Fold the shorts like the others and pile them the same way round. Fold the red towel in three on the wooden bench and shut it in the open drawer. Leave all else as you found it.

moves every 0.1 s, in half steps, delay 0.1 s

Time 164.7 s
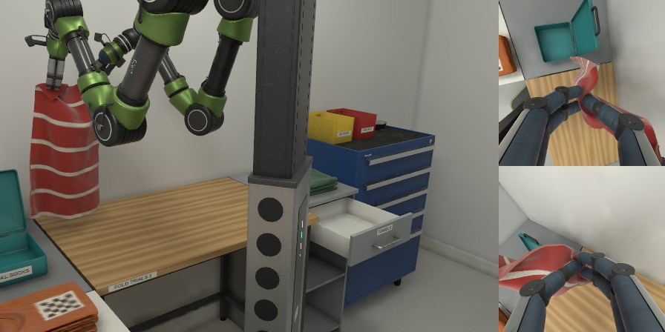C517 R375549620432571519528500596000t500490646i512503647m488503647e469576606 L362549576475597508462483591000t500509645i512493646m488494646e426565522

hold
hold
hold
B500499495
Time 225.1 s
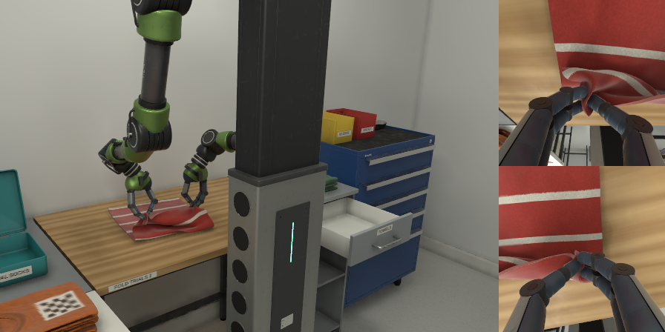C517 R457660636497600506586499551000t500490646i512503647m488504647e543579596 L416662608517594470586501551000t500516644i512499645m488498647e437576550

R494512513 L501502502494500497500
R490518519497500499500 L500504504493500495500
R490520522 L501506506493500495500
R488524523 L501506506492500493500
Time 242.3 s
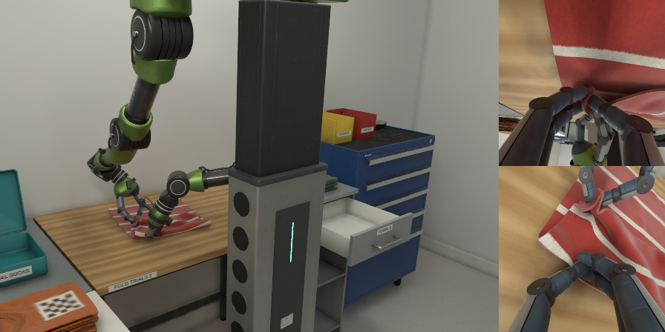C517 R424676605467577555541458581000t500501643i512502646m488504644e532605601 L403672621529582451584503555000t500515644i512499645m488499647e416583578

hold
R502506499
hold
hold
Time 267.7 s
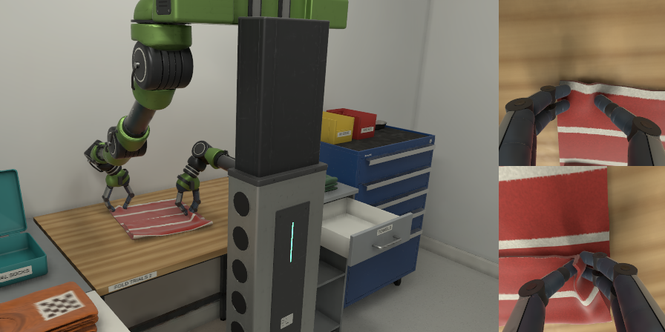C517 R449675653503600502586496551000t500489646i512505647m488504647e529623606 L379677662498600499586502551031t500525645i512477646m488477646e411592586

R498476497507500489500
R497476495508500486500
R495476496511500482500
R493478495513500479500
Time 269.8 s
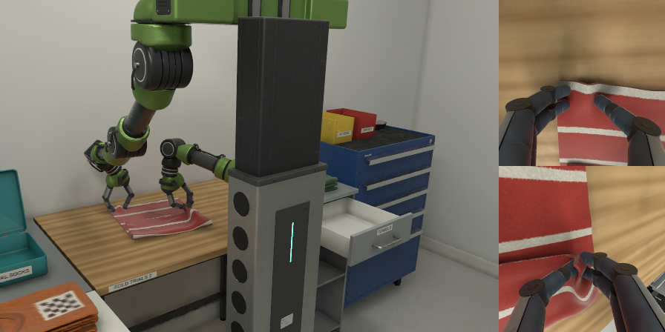C517 R447669651547584527572446543000t500490645i512505647m488504648e513620610 L379677662498600499586502551031t500525645i512477646m488477646e411592586

R499516498511500482500
R502516499508500486500
R502514499507500489500
R502512499506500490500
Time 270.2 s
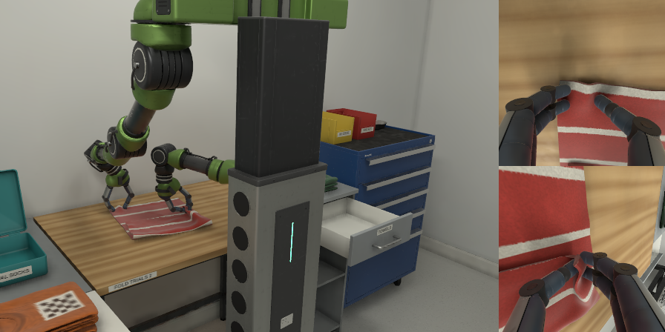C517 R447672651554578532567437540000t500490645i512506647m488504648e510619611 L379677662498600499586502551031t500525645i512477646m488477646e411592586

R502508499
hold
hold
hold
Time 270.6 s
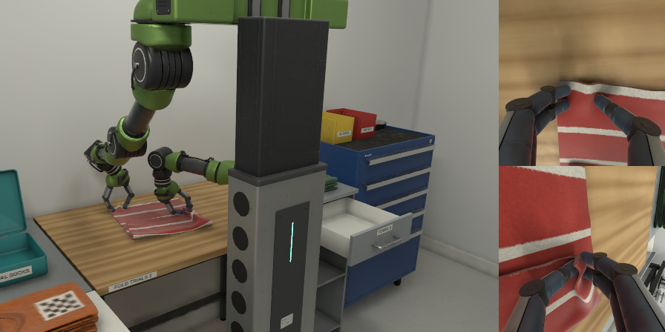C517 R447673651558574533564433538000t500490645i512506647m488504648e508619611 L379677662498600499586502551031t500525645i512477646m488477646e411592586

Rt500522488i500482491m500480490
Rt500512493i500492495m500492494
Rt500497499i500506499m500507498
Rt500490500i500513499m500514499
Rt500489501i500513500m500515500
Rt500491501i500510500m500512500
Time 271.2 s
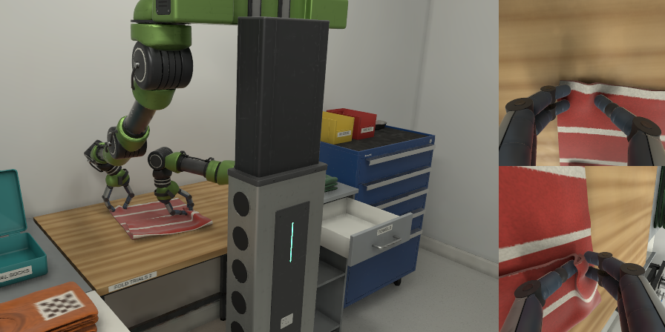C517 R447673651558574533564433538016t500483645i512516646m488515646e508619611 L379677662498600499586502551031t500525645i512477646m488477646e411592586

Ri500504500m500505500
Rm500501500
Ri500501500m500501500
Rt500502500i500498500m500498500
Rt500506498i500496499m500496499
R500498500t500507498i500494499m500494499
R500496500i500496499
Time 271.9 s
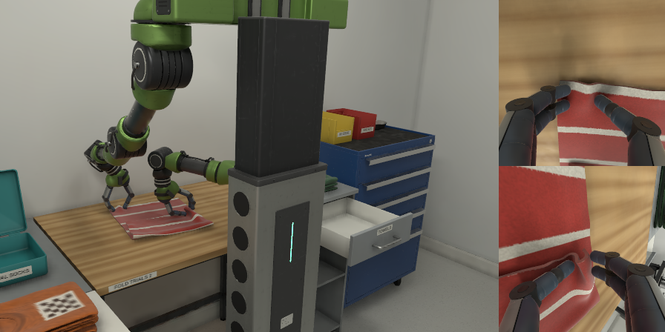C517 R447673651558574533564433538017t500484644i512518646m488518646e508619611 L379677662498600499586502551031t500525645i512477646m488477646e411592586

R500494500t500501500i500498500m500498500
R502494499t500499501
Ri500501501m500501501
Rt500498501
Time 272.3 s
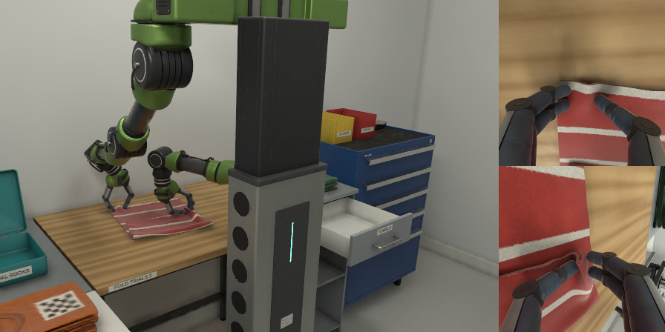C517 R447673651558574533564433538012t500486644i512515646m488515646e508619611 L379677662498600499586502551031t500525645i512477646m488477646e411592586

hold
R500498500t500499501
Rt500499501
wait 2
Rt500496500i500503500m500502500
R501496497499500503500t500492500i500507500m500507500
R497486495496500509500
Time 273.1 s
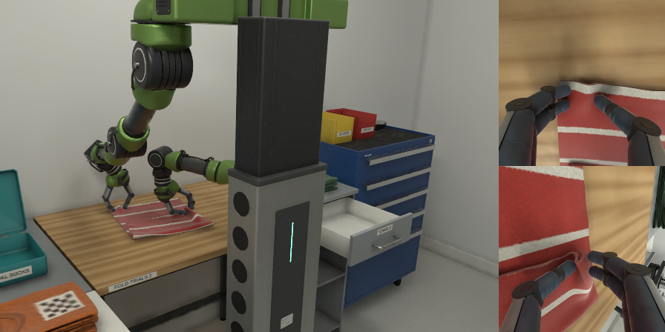C517 R447672651558575533564433538021t500481645i512519646m488518646e508619611 L379677662498600499586502551031t500525645i512477646m488477646e411592586

R496476493493500516500
R497470495490498522500
R499472498487498526500
R501474502484500528500
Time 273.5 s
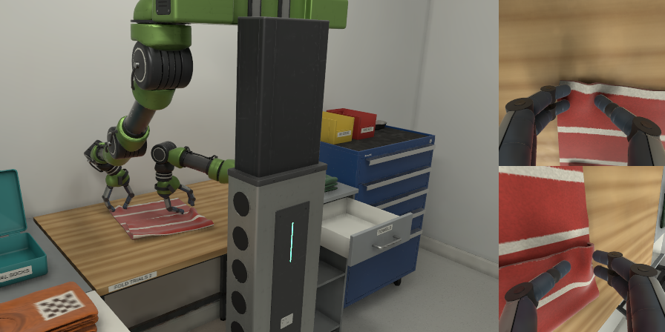C517 R446668650549582530570443542030t500476645i512523646m488523646e512620610 L379677662498600499586502551031t500525645i512477646m488477646e411592586

R500476504482500529500
R500478509483500530500
R501482513483500530500
R502486515483500530500
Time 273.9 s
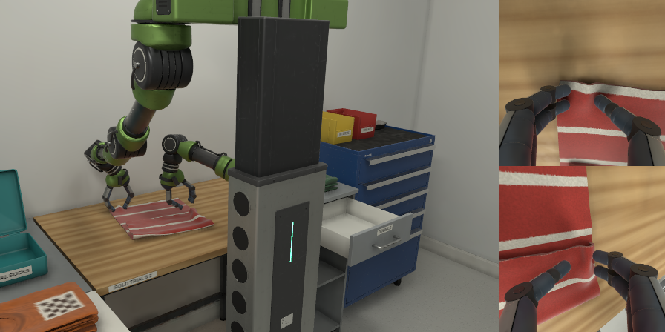C517 R446665651534591521579460547030t500476645i512523646m488523646e517621610 L379677662498600499586502551031t500525645i512477646m488477646e411592586

R503488517484500528500
R503492517484500525500
R503496514489500520500
R501498511
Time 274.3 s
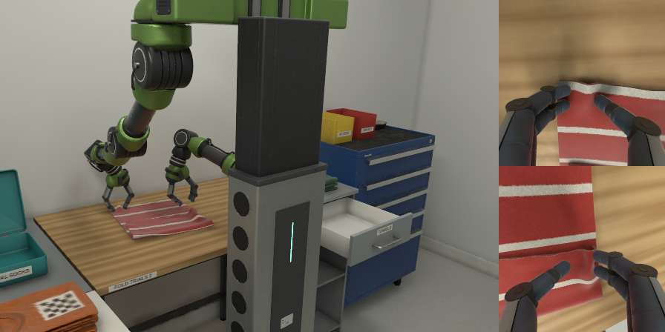C517 R446664654521597512583476550030t500476645i512523646m488523646e521622610 L379677662498600499586502551031t500525645i512477646m488477646e411592586

R501498506497500506500
hold
hold
hold
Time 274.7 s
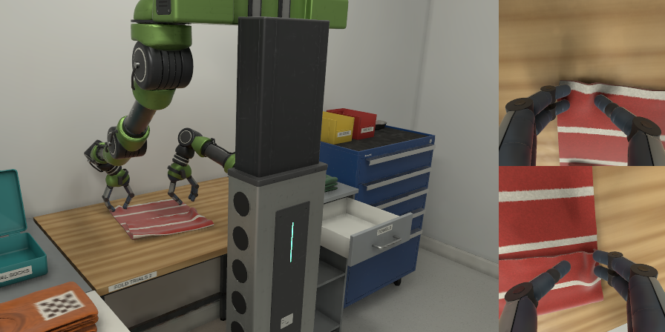C517 R446664655518598511584479550030t500476645i512523646m488523646e521622610 L379677662498600499586502551031t500525645i512477646m488477646e411592586

R508502498496500505500
R517506497494500510500
R523510496491500517500
R523512496489500520500
R520512495487500521500
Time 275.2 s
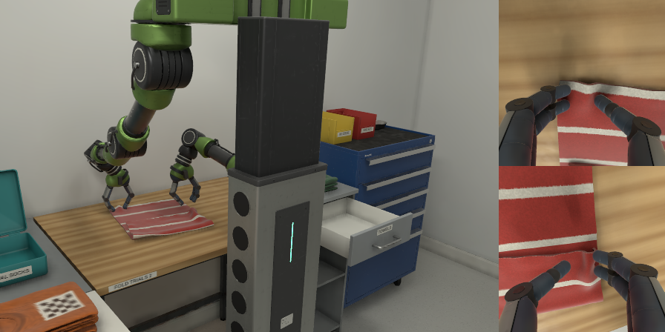C517 R448665654512599508585486551030t500476645i512523646m488523646e526622608 L379677662498600499586502551031t500525645i512477646m488477646e411592586

R519514496487500521500
R514518497487502521500
R510520497489502520500
R502522496
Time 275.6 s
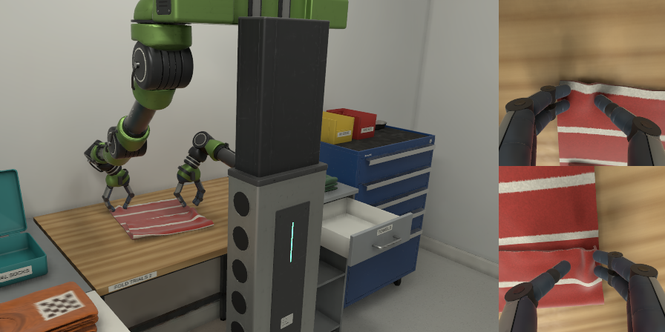C517 R450667654500600500586500551030t500476645i512523646m488523646e530623606 L379677662498600499586502551031t500525645i512477646m488477646e411592586

R497524495
R492524493
R490522494
R489520493
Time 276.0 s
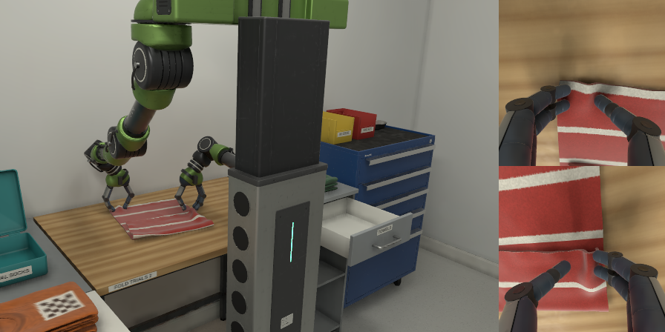C517 R450671653496600497586505550030t500476645i512523646m488523646e531623605 L379677662498600499586502551031t500525645i512477646m488477646e411592586

R489518493
R491516492
R492514493
hold
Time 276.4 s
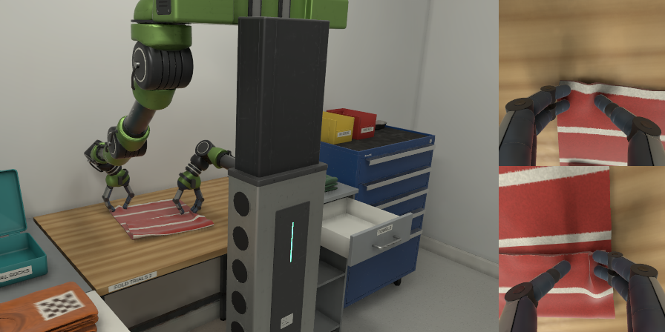C517 R448674652496600497586505551030t500476645i512523646m488523646e530623605 L379677662498600499586502551031t500525645i512477646m488477646e411592586

hold
R499502498
hold
Rm500499500
Ri500500501
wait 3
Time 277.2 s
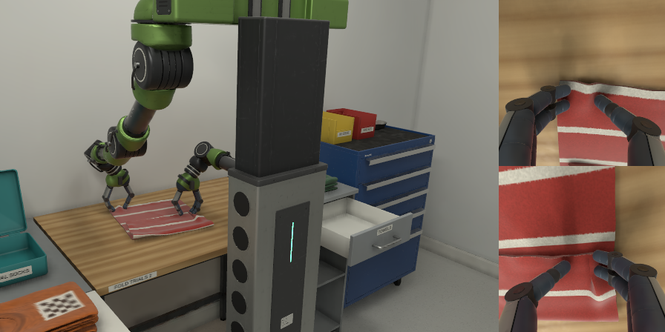C517 R447675652496600498586505551030t500476645i512523647m488523647e530623605 L379677662498600499586502551031t500525645i512477646m488477646e411592587

R501502497
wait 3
Rm500499501
hold
hold
R500482500t500496500i500505500m500503500
R498464501i500506500m500504500
R497454506i500506499m500505499
R492456514501498497500i500502499m500502499
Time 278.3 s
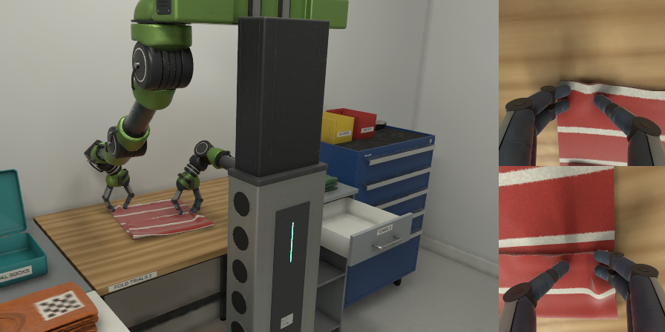C517 R447672652496600498586505551037t500473645i512527647m488526647e530623606 L379677662498600499586502551031t500525645i512477646m488477646e411592587

R484464532502498496500
R473472554503498494500i500499500
R463478576503500494500
R456482589503500494500
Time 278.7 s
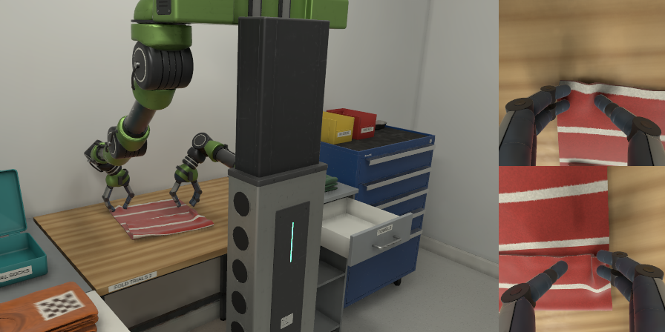C517 R444667658498600499586502551038t500472645i512528646m488527646e523622612 L379677662498600499586502551031t500525645i512477646m488477646e411592587

R455488590503500494500
R457494586
R459502581
R460508576502500499500
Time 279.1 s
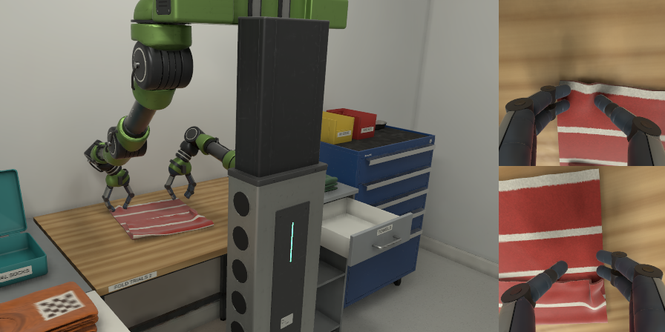C517 R438665671501600500586499551038t500472645i512527646m488527646e515619620 L379677662498600499586502551031t500525645i512477646m488477646e411592586

R461512568
R465516564
R468518557
R471520551
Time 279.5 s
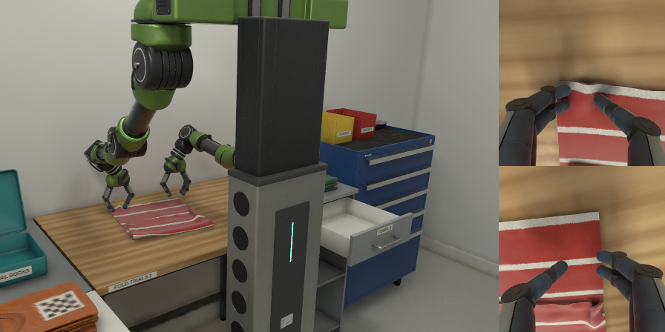C517 R431667684502600500586498551038t500472645i512527646m488527646e505613632 L379677662498600499586502551031t500525645i512477646m488477646e411592586

R480514534
hold
hold
hold
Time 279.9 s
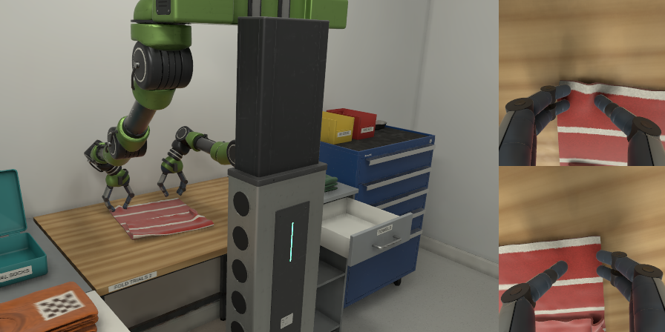C517 R428670689502600500586498551038t500472645i512527646m488527646e502610636 L379677662498600499586502551031t500525645i512477646m488477646e412592586

hold
R499504498
R497510499
R497514502
R495518503502500499500
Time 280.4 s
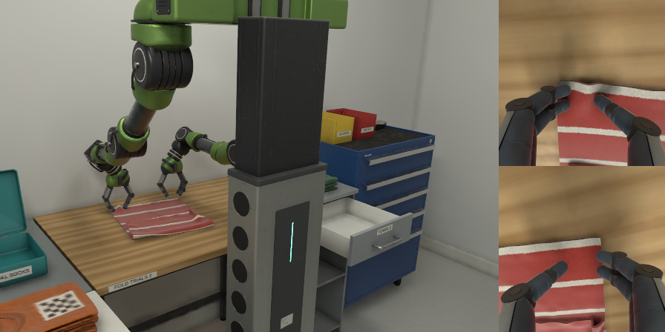C517 R427671689502600500586498551038t500472645i512527646m488527646e501610636 L379677662498600499586502551031t500525645i512477646m488477646e411592586

R495518503
R497520502
R497518502
R497516502
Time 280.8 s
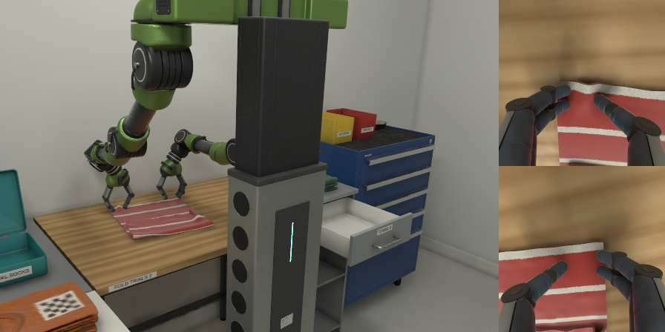C517 R426674690502600501586497551038t500472645i512527646m488527646e500609637 L379677662498600499586502551031t500525645i512477646m488477646e411592586

hold
hold
hold
hold
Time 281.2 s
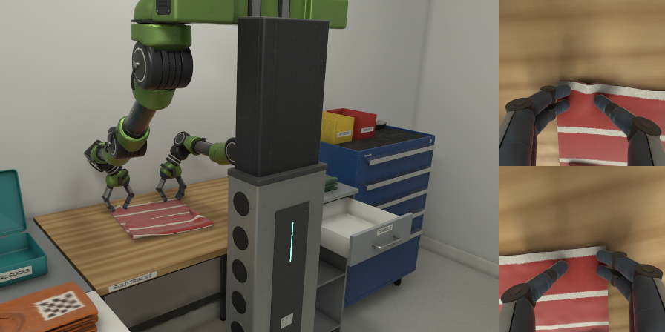C517 R426676690502600501586497551038t500472645i512527646m488527646e500609637 L379677662498600499586502551031t500525645i512477646m488477646e411592586

R499502498
R500504500
R500506500
R502506499
R502508499
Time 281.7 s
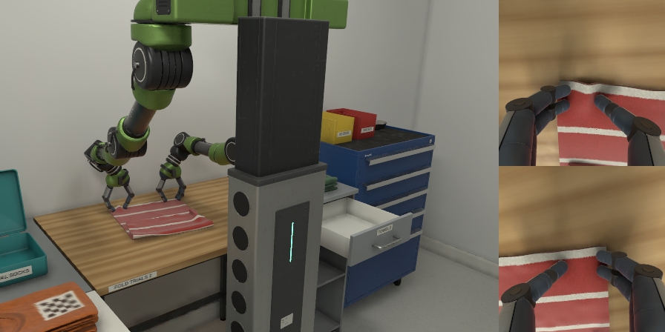C517 R426677690502600501586498551038t500472645i512527646m488527646e500609637 L379677662498600499586502551031t500525645i512477646m488477646e411592586

R502508499
hold
Rt500499501m500500501
R502506499502500499500
Ri500499501
hold
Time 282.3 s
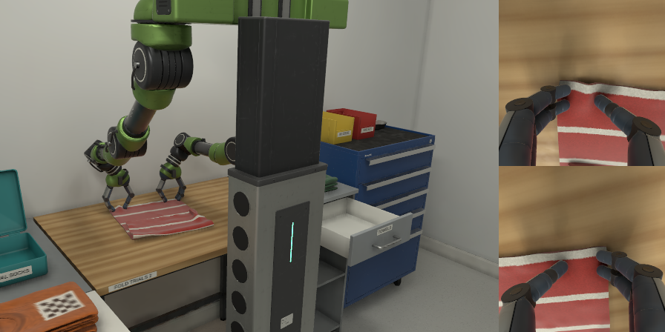C517 R426677691502600501586498551038t500473645i512527646m488527647e500608638 L379677662498600499586502551031t500525645i512477646m488477646e411592586

hold
Rt500498500
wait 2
R501506497t500504501i500494500m500494500 L504504495t500496499i500503499m500503499
R498506497 L505506497t500488496i500509497m500509497
R497506495i500494500m500494500 L508506498t500480492i500515495m500516495
R496506493t500506500i500494500m500494500 L509506500t500480492i500515495m500515495
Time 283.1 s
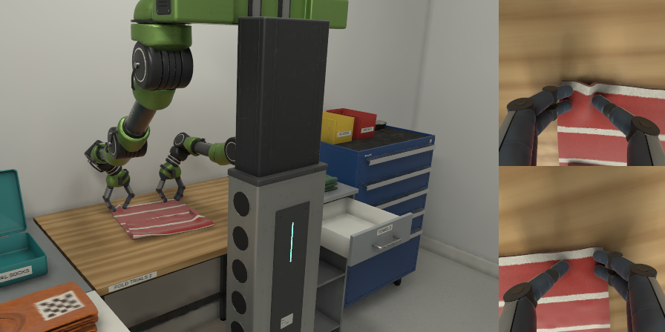C517 R425677690502600502586498551030t500475646i512522647m488522647e499609637 L379677662498600499586502551015t500516642i512484644m488485644e412592586

R496506493t500506500i500494500m500494500 L510504501t500485495i500512497m500512497
R496506493t500506500i500494500m500494500 L508502502t500490497i500509498m500508498
R496506493t500506500i500494500m500494500 L510504501t500490497i500509498m500508498
R496508493t500506500i500494500m500494500 L510504501t500490496i500510497m500509497
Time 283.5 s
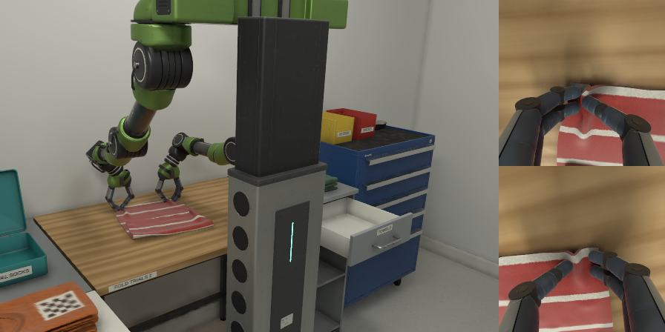C517 R424677689502600502586498551018t500481646i512516647m488516647e499608637 L380677663498600499586503551001t500508640i512490643m488491643e412592587

R496508493t500506500i500494500m500494500 L510506501t500489496i500510497m500509497
R496508493t500506500i500493500m500494500 L510506501m500509497
R496508493t500506500i500493500m500494500 L509506500t500489495i500510496
R496508493t500506499i500493499m500494499 Lt500488495i500511496m500510497
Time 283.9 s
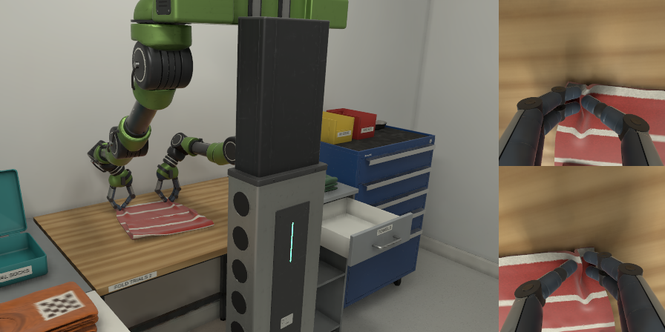C517 R423676689502600502586497551007t500486646i512509648m488511647e498608637 L381677664497600499586503551000t500508641i512491643m488492643e413592587

R497508495t500501499i500492499m500493499 L505506497
Ri500492499m500495499
Rt500505498i500494497m500495498 Lt500487494i500512496m500511496
Rt500515494i500489494m500489495
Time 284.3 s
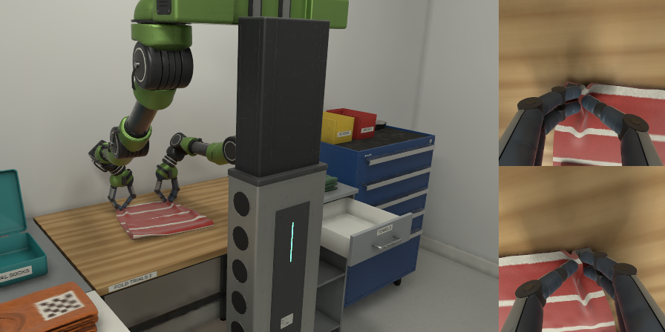C517 R422676689502600502586497551004t500486646i512506648m488508647e498608637 L382677664497600499586503551000t500508641i512491644m488492643e413592587

R500506496t500523489i500483490m500483491
Rt500524488i500482490m500482491 Li500512495
R502506496 L502506496
R503506498
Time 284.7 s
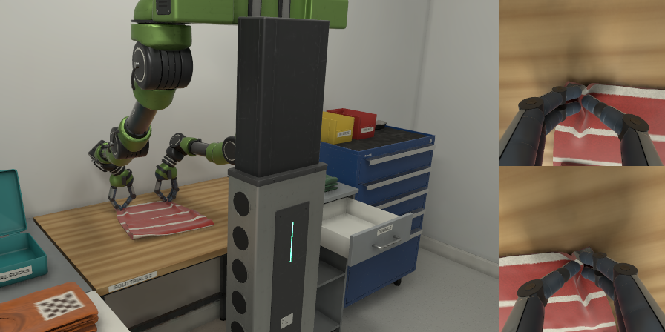C517 R422677688502600502586497551000t500490645i512505646m488505646e498608637 L382677664497600499586503551000t500508641i512491644m488492644e413593587

L502504496
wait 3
R504500495502500503500 L502500495503500501500
R506492494505500504500 L503492494508500502500
R507484492508500507500 L506484490511500503500
R508476491511500507500 L507478489515500505500
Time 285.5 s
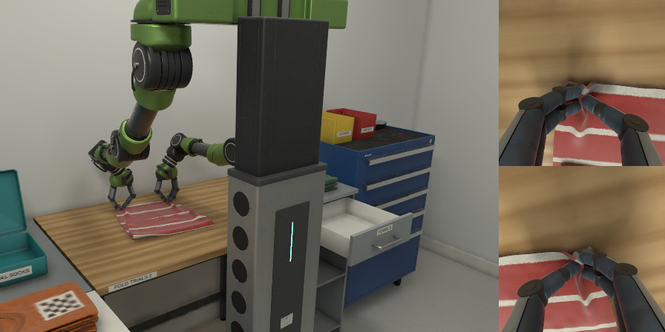C517 R422676688500600504586498551000t500491644i512505646m488505646e500610635 L382676663497600502586502551000t500509641i512491644m488492644e415597584

R509472488515498510500 L509472488516500507500t500486493i500512495
R510470485516494512500 L510470485518500508500m500511495
R512472484517492513500 L511470482518500508500
R512474481517490513500 L511474482518500508500
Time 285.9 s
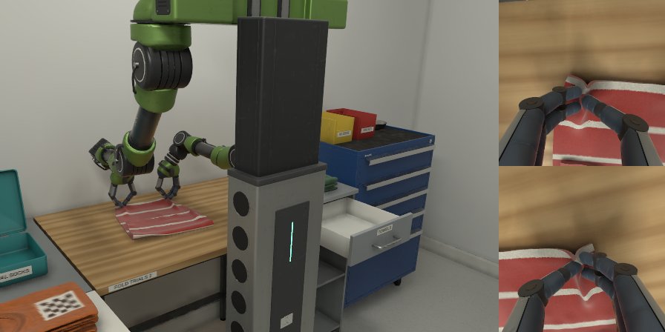C517 R423671686494599512585499553000t500491644i512505646m488505646e505614629 L383672662492599511586501551000t500509642i512491644m488492644e420605575

R511476482514490513500 L511476482518500508500
R511480482512492509500 L511480482516500507500
R507486489508494507500 L508486486
hold
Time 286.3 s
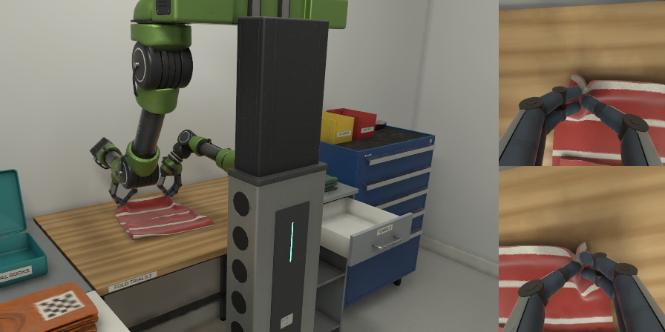C517 R425668684487597519582500557000t500491644i512505646m488505646e510617624 L384669659488597520586500551000t500509642i512491644m488492644e425611568

hold
R502500499
hold
hold
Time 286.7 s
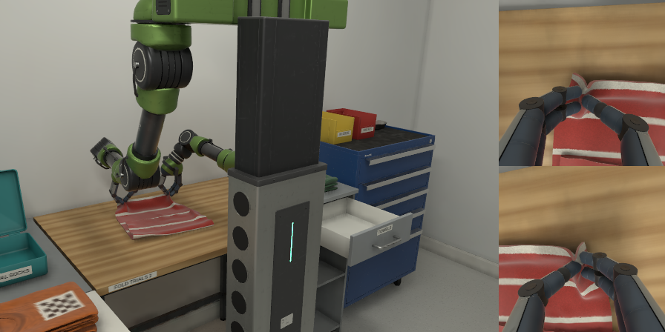C517 R425668684486597520582500558000t500491644i512505646m488505646e511617624 L384668659488597520586500551000t500509642i512491644m488492644e425611567

hold
hold
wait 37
R503490494505498504500 L503490494506500503500
R507482489509496508500 L506482490513500506500
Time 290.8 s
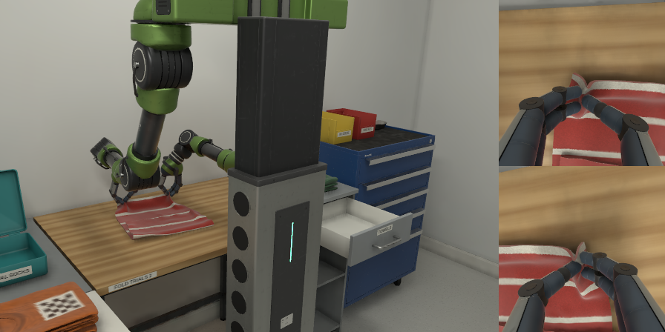C517 R425668684486597520582500558000t500491644i512505646m488506646e511617624 L384668659488597521586500551000t500509642i512491644m488492644e425611567

R511476482516494512500 L509476483517500509500
R514472480517494513500 L511472480520500511500
R515470478520494514500 L514472476520500511500
R515470478520492514500 L514472476521500513500
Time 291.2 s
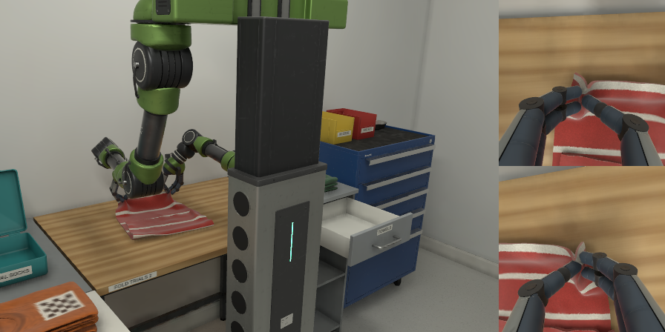C517 R427664681478594528580501560000t500491644i512505646m488506646e516620618 L386664657482594531586499551000t500509642i512491644m488492644e430616559

R516472475521492516500 L516472475521500513500
R517472474522492518500 L515472473524500514500
R520474470522492518500 L517474470525500516500
R521474468523490519500 L519474469525500516500
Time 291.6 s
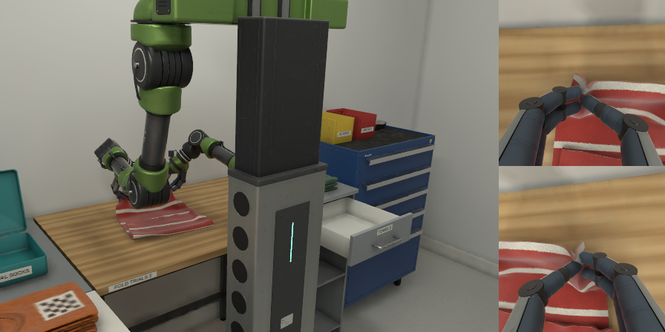C517 R429659678468587537577501564000t500491644i512505646m488506646e524622611 L388660653475587542586500551000t500509642i512491644m488492644e436620550

R521476465524490518500 L522476467528500516500
R523478464525490520500 L521478465528500516500
R525482463525490520500 L522482462528500516500
R527484462525490523500 L523484459528500516500
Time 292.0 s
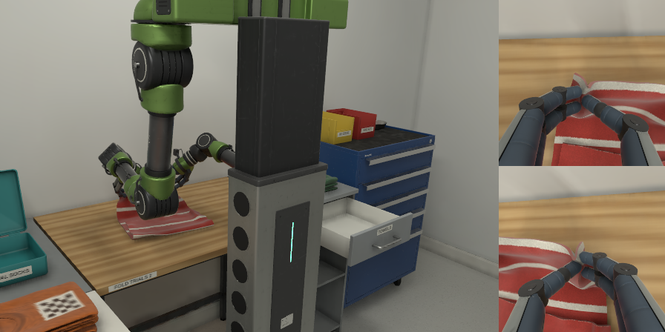C517 R432655672457578546573500568000t500491644i512505646m488506646e534623602 L391656648468577554586500551000t500509642i512491644m488492644e444622539

R527486459523490524500 L525486458530500517500
R528486456523490524500 L527486455530500517500
R529488454523490524500 L528486452530500517500
R531490453524490526500 L530488451529500518500
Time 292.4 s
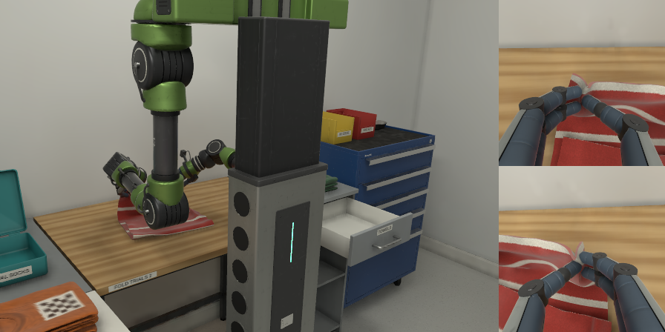C517 R436653667446566552570501572000t500491644i512505646m488506646e542623595 L395654642462566565586500551000t500508642i512491644m488492644e451623529

R531492450524490526500 L530492451529500518500
R531496450524490526500 L530496451529500518500
R531500450523490524500 L529500449529500515500
R530506451523492524500 L529506449529500515500
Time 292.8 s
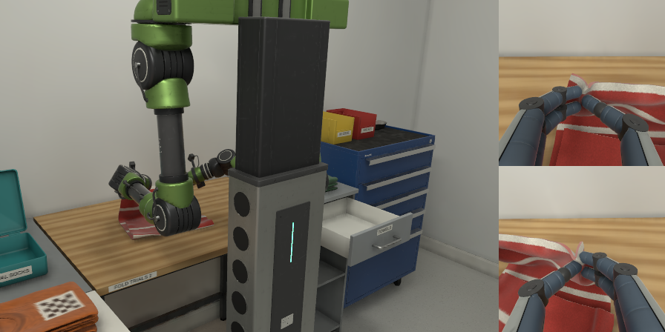C517 R440652659435551556565501576000t500491644i512505646m488506646e553620586 L399652635456551574586500551000t500508642i512491644m488493644e460622517

R531514450521494525500 L530514448528500516500
R531522450521494525500 L530520448528498516500
R531526453521494525500 L530524451528498516500
R528528456520496523500 L526528453527498515500i500512495
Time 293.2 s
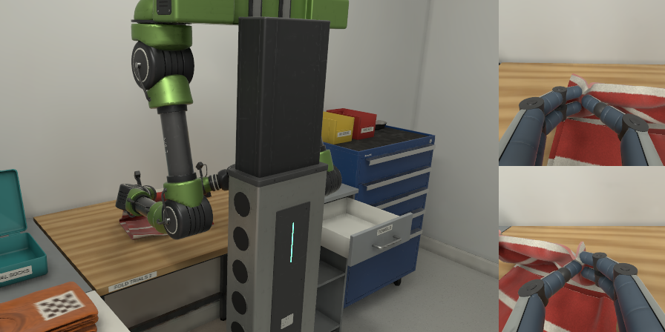C517 R446654650426533558562500579000t500491644i512505646m488506646e563616579 L405655626452532582586500551000t500508641i512492644m488493644e470618507

R526528460516498521500 L524530457524500514500
R525530463514498517500 L521530460519500512500
R522532467513498515500 L519530464516500512500
R520532470512500514500 L517532470515500510500
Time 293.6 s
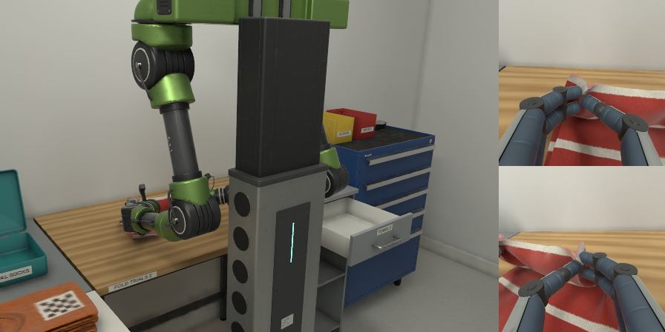C517 R449659644422520559561500580000t500491644i512505646m488506646e567614577 L408659619450519584586500551000t500508641i512492644m488493644e474617503

R517532474510500513500 L516532472514500508500
R515530478509500511500 L514530476513500506500
R512522484507500508500 L509522483
hold
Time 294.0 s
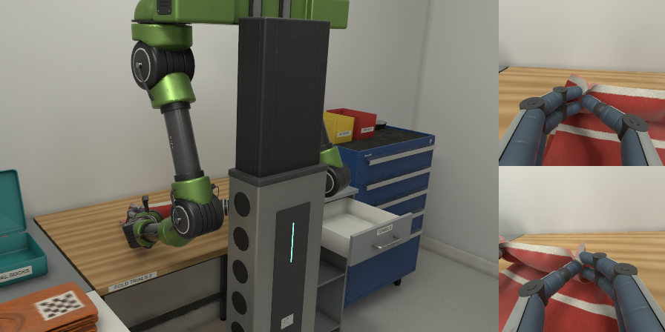C517 R452664640421512560561500580000t500491644i512505646m488506646e568614578 L411664615449511585586500551000t500508641i512492644m488493644e475616503

hold
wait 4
R497500499 L500500500
hold
hold
